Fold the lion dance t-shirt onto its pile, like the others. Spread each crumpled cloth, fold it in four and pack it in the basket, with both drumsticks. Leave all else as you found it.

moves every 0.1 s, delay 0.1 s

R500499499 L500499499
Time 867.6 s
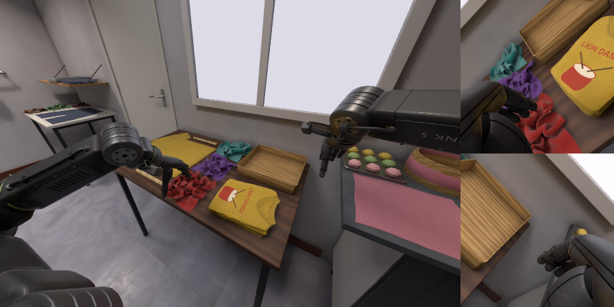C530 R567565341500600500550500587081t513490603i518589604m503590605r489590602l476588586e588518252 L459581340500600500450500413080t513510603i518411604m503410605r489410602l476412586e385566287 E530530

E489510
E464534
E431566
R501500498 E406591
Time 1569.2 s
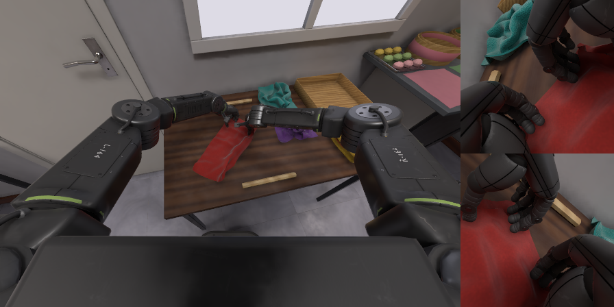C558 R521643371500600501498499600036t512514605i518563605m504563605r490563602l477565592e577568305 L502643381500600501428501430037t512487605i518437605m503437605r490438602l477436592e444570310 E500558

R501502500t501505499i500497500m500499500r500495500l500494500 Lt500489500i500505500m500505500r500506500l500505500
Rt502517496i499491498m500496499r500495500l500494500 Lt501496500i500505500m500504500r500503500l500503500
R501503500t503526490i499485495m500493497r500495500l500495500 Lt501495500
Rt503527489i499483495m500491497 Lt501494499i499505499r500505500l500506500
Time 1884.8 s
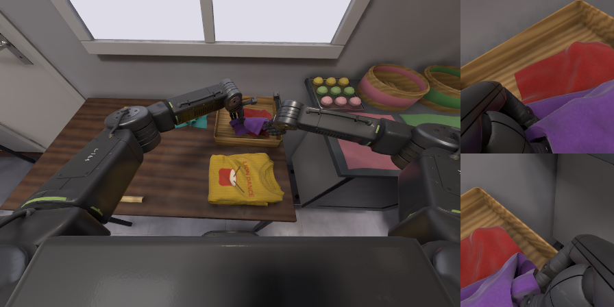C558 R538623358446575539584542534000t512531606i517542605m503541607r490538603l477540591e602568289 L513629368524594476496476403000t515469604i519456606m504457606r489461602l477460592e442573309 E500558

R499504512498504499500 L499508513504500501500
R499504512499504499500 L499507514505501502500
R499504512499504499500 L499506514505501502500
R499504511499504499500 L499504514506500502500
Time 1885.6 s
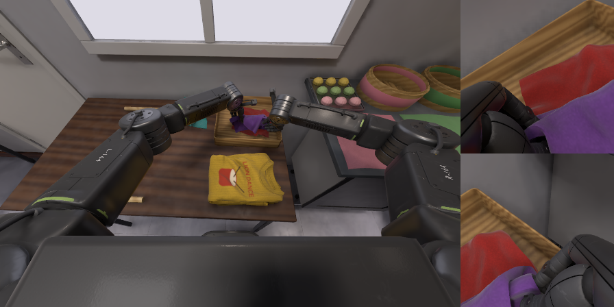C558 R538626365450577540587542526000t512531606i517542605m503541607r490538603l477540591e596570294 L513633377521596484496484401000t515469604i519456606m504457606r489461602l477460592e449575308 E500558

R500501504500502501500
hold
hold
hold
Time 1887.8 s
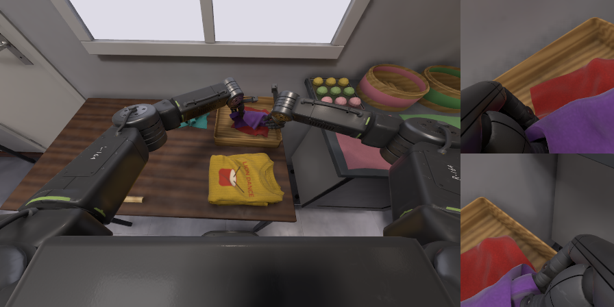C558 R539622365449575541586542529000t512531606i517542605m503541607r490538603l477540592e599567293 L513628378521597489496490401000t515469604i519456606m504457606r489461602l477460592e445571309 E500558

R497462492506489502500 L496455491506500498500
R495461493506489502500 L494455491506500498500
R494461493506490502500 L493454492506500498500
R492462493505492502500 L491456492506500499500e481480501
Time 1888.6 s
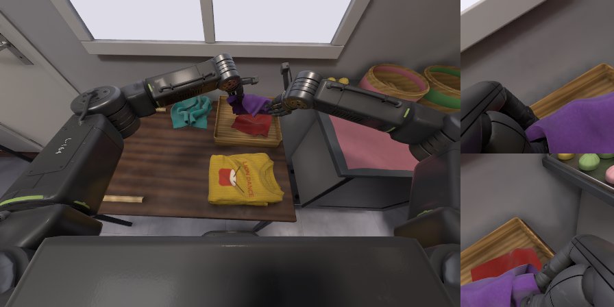C558 R535599361438569538576541550000t512531606i517542605m503541607r490538603l477540591e605560288 L510601373525597502496503400000t515469604i519456606m504457606r489461602l477460592e432561310 E500558

R489477496502497501500 L489473495
R492485497 L492482496502500500500
R495491498
hold
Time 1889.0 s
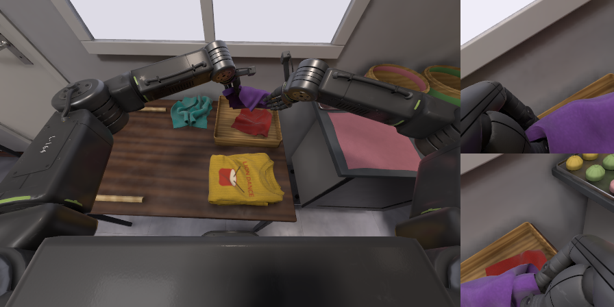C558 R532591360436567537574540554000t512531605i517542605m503541607r490538603l477540591e605556289 L507592372525597506496507400000t515469604i519456606m504457606r489461602l477460592e428557310 E500558

L499498499
L499499499
hold
E501500
E513497
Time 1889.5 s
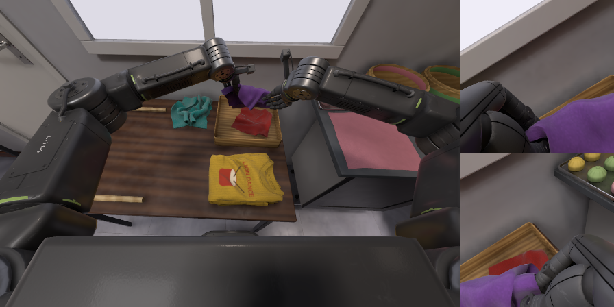C558 R532590360436567537574540554000t512531605i517542605m503541607r490538603l477540591e605556289 L506591372524597506496507400000t515469604i519456606m504457606r489461602l477460592e427557309 E500558

E537490
E569481
E602473
E630465
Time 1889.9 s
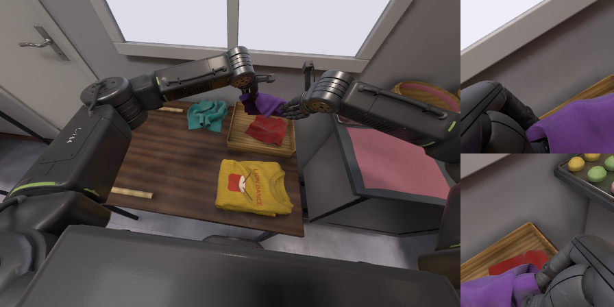C556 R552591352443567547582540541000t512531605i517542605m503541607r490538603l477540591e613557270 L529592368525597502480507402000t515469604i519456606m504457606r489461602l477460592e441558320 E509555

E651460
E663456
E666456
E659458
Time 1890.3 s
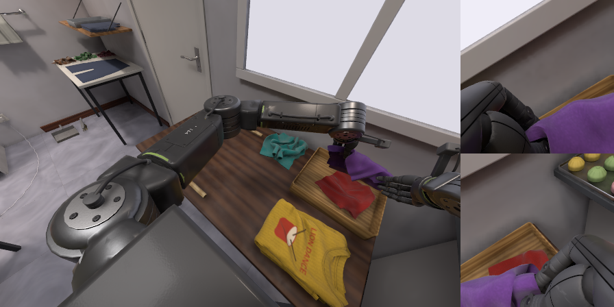C548 R606594307475567570591540495000t512531605i517542605m503541607r490538603l477540591e618560206 L595595332523597489433507426000t515469604i519456606m504457606r489461602l477460592e494561335 E540547

E643462
E618468
E587476
E552486
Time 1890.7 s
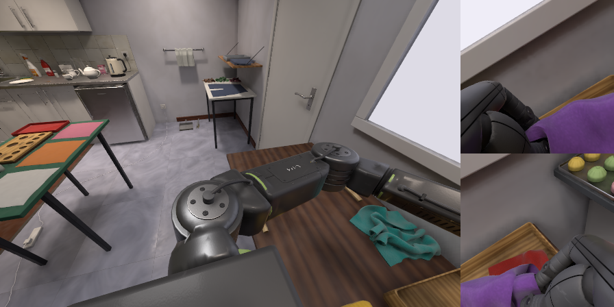C538 R632598228520567571571540442000t512531605i517542605m503541607r490538603l477540591e582563139 L637599255512597478403507479000t515469604i519456606m504457606r489461602l477460592e557564316 E575538

hold
hold
hold
hold
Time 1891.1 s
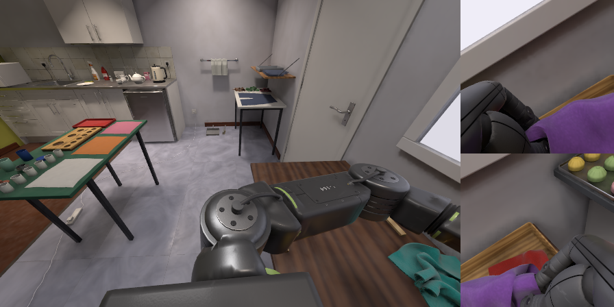C535 R630599203533567567559540430000t512531605i517542605m503541607r490538603l477540592e565564125 L640600230508597476400507497000t515469604i519456606m504457606r489461602l477460592e572566304 E586535

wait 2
E499500
E487503
E463508
E431515
E398523
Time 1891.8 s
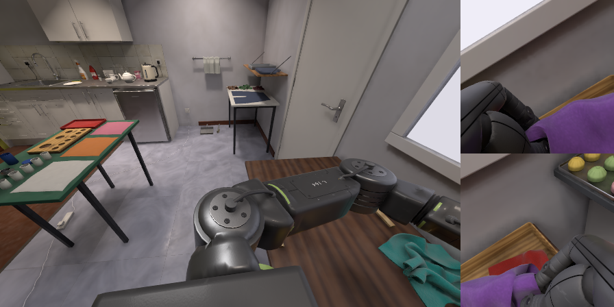C536 R631599209530567568562540433000t512531605i517542605m503541607r490538603l477540592e569564128 L640600236509597476401507492000t515469604i519456606m504457606r489461602l477460592e569565307 E583536

E370529
E349533
E337536
E334537
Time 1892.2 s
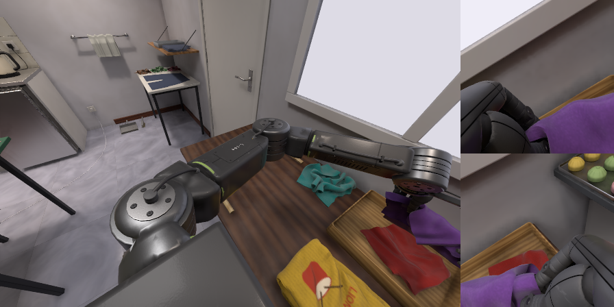C543 R620596283489567573588540476000t512531605i517542605m503541607r490538603l477540591e611561182 L613597310520597485420507441000t515469604i519456606m504457606r489461602l477460592e515563333 E551543

E341535
E357532
E382526
E413519
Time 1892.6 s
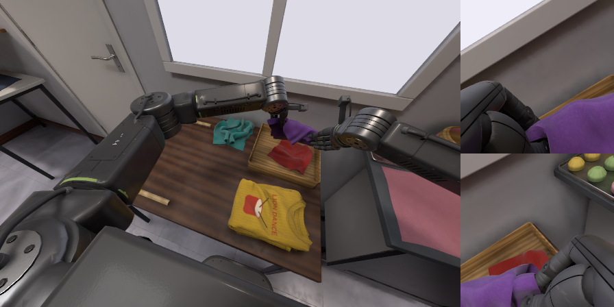C551 R562593347447567552585540535000t512531605i517542605m503541607r490538603l477540591e616558261 L540594365525597500472507404000t515469604i519456606m504457606r489461602l477460592e448559323 E514551

E448511
hold
hold
hold
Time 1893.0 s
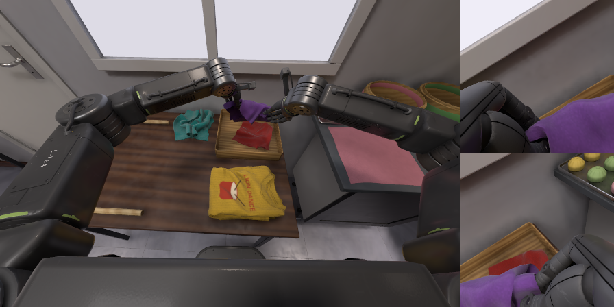C554 R532592359436567538574540554000t512531605i517542605m503541607r490538603l477540591e605557288 L507593371524597506495507400000t515469604i519456606m504457606r489461602l477460592e428558309 E500554

hold
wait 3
B499503500
B497508500
B494514500
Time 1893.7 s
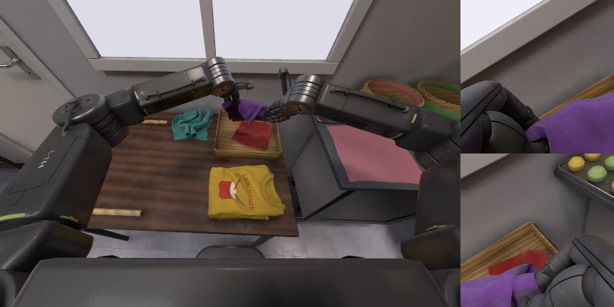C554 R532592359436567537574541554000t512531605i517542605m503541607r490538603l477540591e605557288 L506593371524597506496507400000t515469604i519456606m504457606r489461602l477460592e427558308 E500554

B492520500
B489526500
B487532500
B485537500
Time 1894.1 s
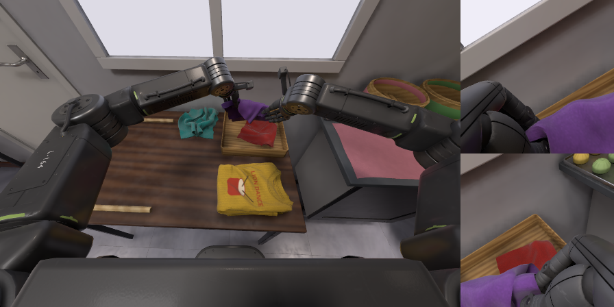C554 R531592359436567537574540554000t512531605i517542605m503541607r490538603l477540591e604557288 L506593371524597506496507400000t515469604i519456606m504457606r489461602l477460592e426558308 E500554

B483542500
B481547500
B479551500
B478555500
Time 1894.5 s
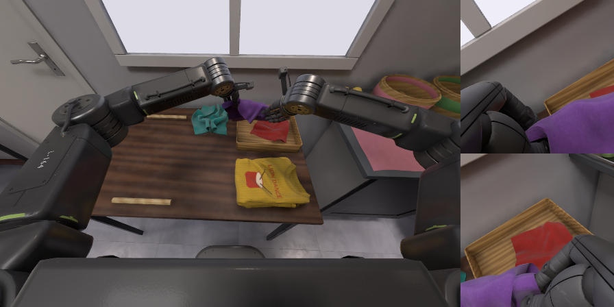C554 R531592359436567537574541554000t512531605i517542605m503541607r490538603l477540591e604557288 L506593371524597506496507400000t515469604i519456606m504457606r489461602l477460592e426558308 E500554

B476559500
B474563500
B473565500
B473568500
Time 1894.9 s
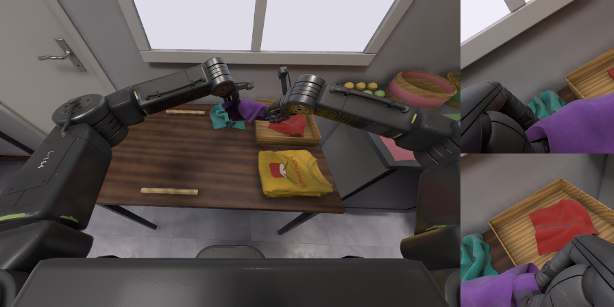C554 R532592359436567537574541554000t512531605i517542605m503541607r490538603l477540591e608557289 L506593371524597506496507400000t515469604i519456606m504457606r489461602l477460592e430558310 E500554

B472570500
B471571500
B470572500
B470572500
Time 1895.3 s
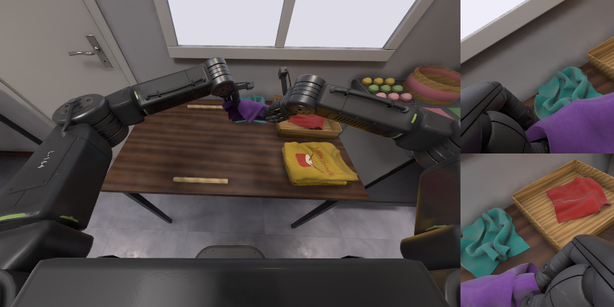C554 R532592359436567537574540554000t512531605i517542605m503541607r490538603l477540591e609557289 L506593371524597506496507400000t515469604i519456606m504457606r489461602l477460592e431558310 E500554

B471572500
B471572500
B471571500
B472569500
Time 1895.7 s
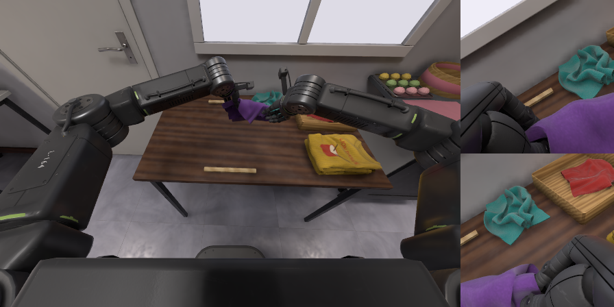C554 R532592359436567537574540554000t512531605i517542605m503541607r490538603l477540591e609557290 L506593371524597506496507400000t515469604i519456606m504457606r489461602l477460592e431558310 E500554

B473566500
B474564500
B475561500
B477558500
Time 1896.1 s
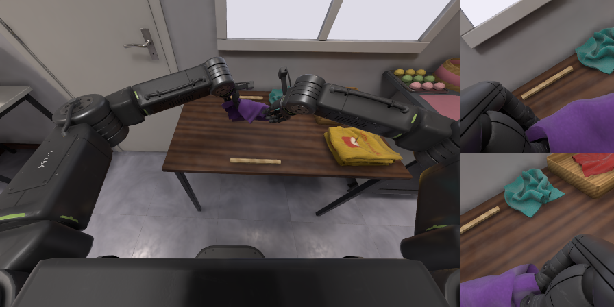C554 R532592359436567537574540554000t512531605i517542605m503541607r490538603l477540592e608557290 L506593371525597506496507400000t515469604i519456606m504457606r489461602l477460592e431558310 E500554

B478554500
B480549500
B482545500
B484540500
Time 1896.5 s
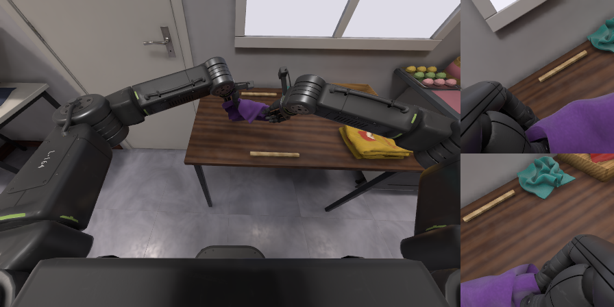C554 R532591359436567537574540554000t512531605i517542605m503541607r490538603l477540591e608557289 L506593371525597506496507400000t515469604i519456606m504457606r489461602l477460592e430558310 E500554

B486535500
B488529500
B490523500
B493517500
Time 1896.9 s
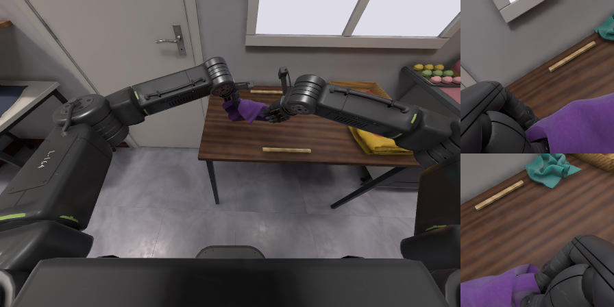C554 R532591359436567537574540554000t512531605i517542605m503541607r490538603l477540591e607557289 L506593371525597506496507400000t515469604i519456606m504457606r489461602l477460592e429558309 E500554

B495511500
B498505500
hold
hold
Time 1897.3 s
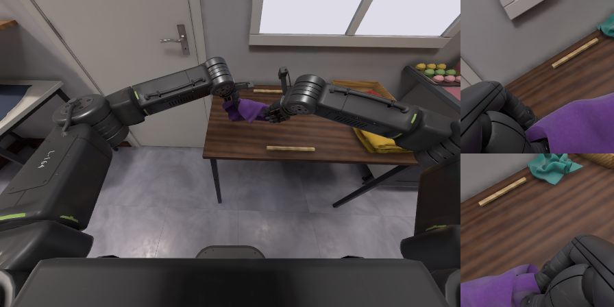C554 R532591359436567537574540554000t512531605i517542605m503541607r490538603l477540591e605557288 L506593371525597506496507400000t515469604i519456606m504457606r489461602l477460592e428558309 E500554

hold
hold
hold
hold
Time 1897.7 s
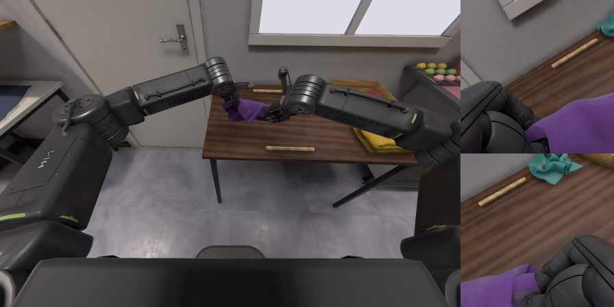C554 R532592359436567537574540554000t512531605i517542605m503541607r490538603l477540591e605557288 L506593371524597506496507400000t515469604i519456606m504457606r489461602l477460592e427558309 E500554

R499500500 L499500500
R496501504 L496501504501500500500
R492502509 L493502509
R489503514 L489503514502500500500
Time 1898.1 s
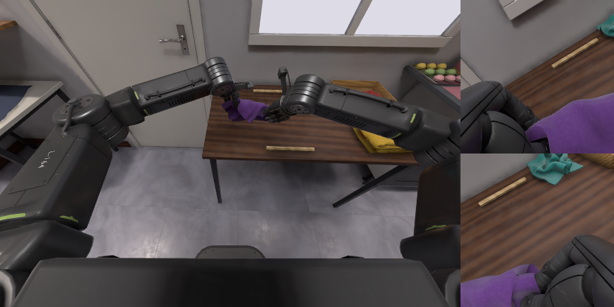C554 R531592360436567537574540554000t512531605i517542605m503541607r490538603l477540591e605557288 L506593372524597506496508400000t515469604i519456606m504457606r489461602l477460592e427558309 E500554

R486505517 L487505517503500500500
R485507519 L485507519504500500500
R484509520 L484509521
R484511521 L483512521504500500500
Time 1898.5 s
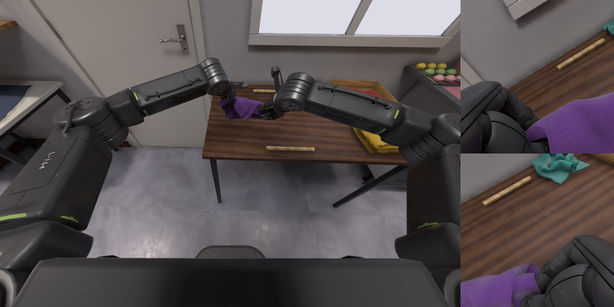C554 R528593364436567537574540554000t512531605i517542605m503541607r490538603l477540591e601558292 L503594376524597508496510401000t515469604i519456606m504457606r489461602l477460592e427559308 E500554

R484514521 L483514522504500499500
R484516521 L483516521504500499500
R484518521 L484518520504500499500
R485521520e477509513 L484521519504500500500
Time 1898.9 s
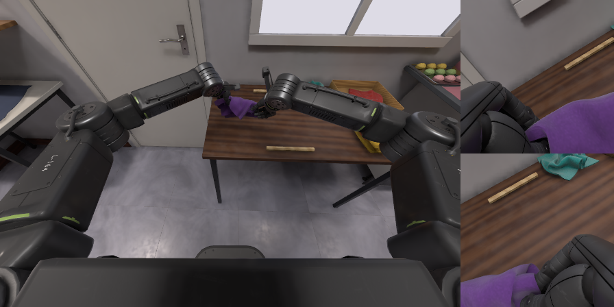C554 R523598372436567537574541554000t512531605i517542605m503541607r490538603l477540591e594561296 L498599384525596512496514401000t515469604i519456606m504457606r489461602l477460592e426562308 E500554

R485524518e477510512 L484525518504500500500
R486529517e478512510 L485529518
R487533516e477516509 L486534516503500500500
R489536512e480516507 L488536512
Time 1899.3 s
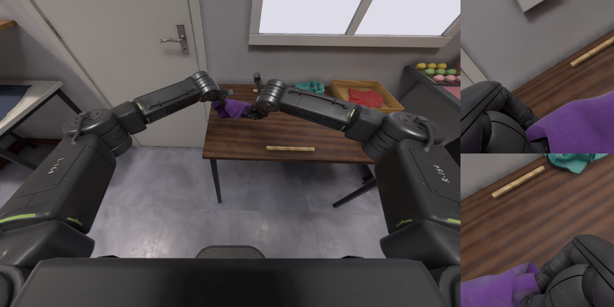C554 R519605378436567537574541554000t512531605i517542605m503541607r490538603l477540591e588563300 L493607390525596515495517402000t515469604i519456606m504457606r489461602l477460592e426566307 E500554

R491539507 L491539506502499500500
R494539498 L494539497501499500500
R496540489 L496540488499499500500e500516496
R498538481 L497538481497500500500e496516494
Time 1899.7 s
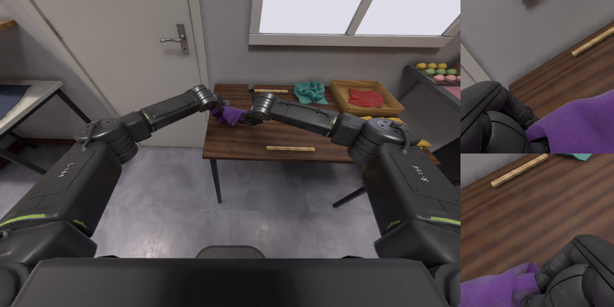C554 R516617380436567537574540554000t512531605i517542605m503541607r490538603l477540591e583568301 L491618392525595517496518402000t515469604i519456606m504457606r489461602l477460592e428571306 E500554

R499535475 L499536476495500500500e495514494
R500531470 L500533471494500500500
R500528466 L500530468493500501500
R500524463 L500526465493500501500
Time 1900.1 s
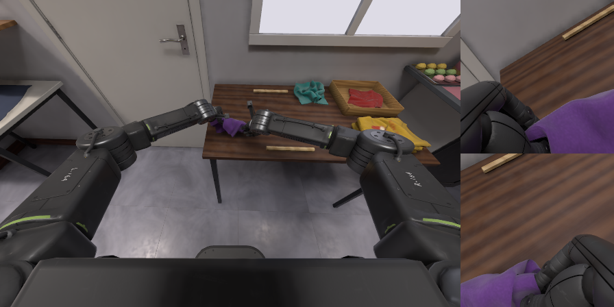C554 R516628373436567538574540554000t512531605i517542605m503541607r490538603l477540591e584574299 L490630386525596512496514401000t515469604i519456606m504457606r489461602l477460592e426576304 E500554

R500520461501499500500 L500522463493500501500
R500515461502497500500e515518483 L499519462492500500500
R499512460503495500500e517518481 L499516461492500500500
R500510460504493500500 L500512461493500500500
